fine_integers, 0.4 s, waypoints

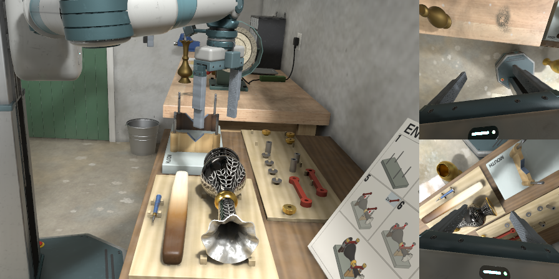R 446 -444 983, 0 1 -100, 81 59 0, 118. L 380 330 1078, 0 0 -100, 0 -100 0, 128. Base. Camera 180 -1302 1237, 27 91 -33, 96 -26 5
44614,-44406,98313,-14190,-27974,-101,11827,38008,33033,107825,-31415,-8,20,12800,0,0,0

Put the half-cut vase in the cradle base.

44848,-54530,94504,-19709,-24446,-45,11827,38009,33008,107839,-31424,-8,29,12800,-1,0,-1
